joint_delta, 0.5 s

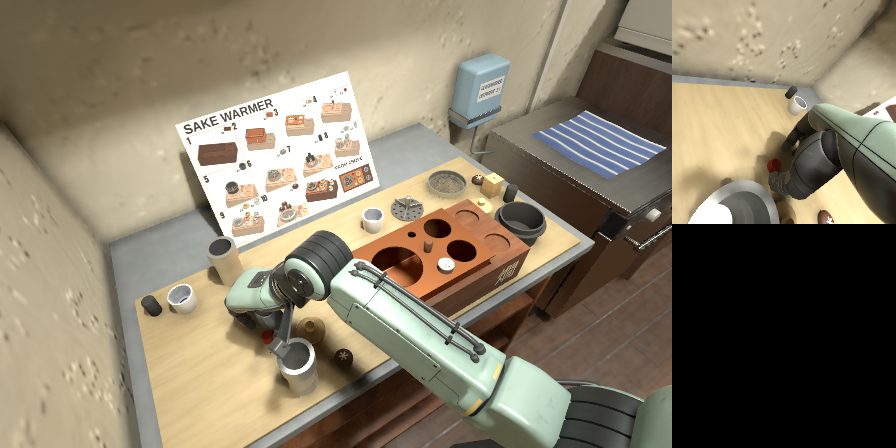R joints 44 10 92 8 -65 -13, 522 -364 56, 2 -1 -100, 85 -53 2, 23, tips 20 28 148, 20 86 150, 8 52 89, -13 48 80. Torso joints 788. Base. Camera 391 -29 651, -3 -69 -72, -99 11 -7

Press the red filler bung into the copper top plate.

R500498475502529496492t499506500i500494500m500500500r500500499 B500500500
